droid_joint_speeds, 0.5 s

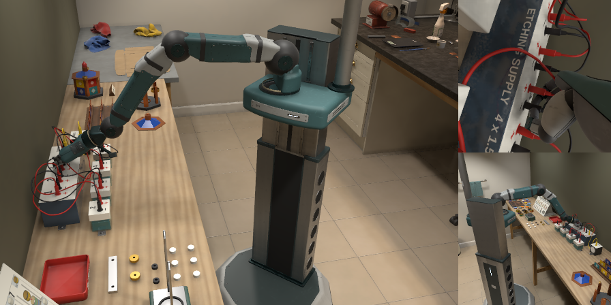R joints 49 76 70 -28 -66, 545 -588 114, -2 -81 -59, 100 -3 1, 0, tips 16 36 106, 18 57 108, 6 44 65. Torso joints 828. Base. Camera 1353 645 947, -72 -47 -50, -55 83 1

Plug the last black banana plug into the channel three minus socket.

[-0.02, -0.22, 0.23, -0.02, 0.00, 0.88, 0.000, -0.025, 0.006, -0.002, 0.025, 0.008, 0.000, 0.004, 0.012, 0.001, 0.000, 0.000, 0.000]
